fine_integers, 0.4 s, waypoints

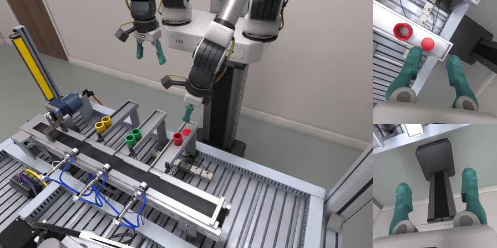R 394 -82 1144, 0 0 -100, 0 -100 0, 72. L 472 92 1043, 3 -29 -96, -97 -24 4, 35. Camera 907 331 1468, -63 -36 -69, -47 88 -3
39417,-8154,114415,31413,1,-17,7200,47173,9245,104290,22982,-17879,3046,3521

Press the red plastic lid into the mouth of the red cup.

39355,-8149,114506,31415,0,-17,7200,48075,8442,102392,20306,-20349,3643,3521
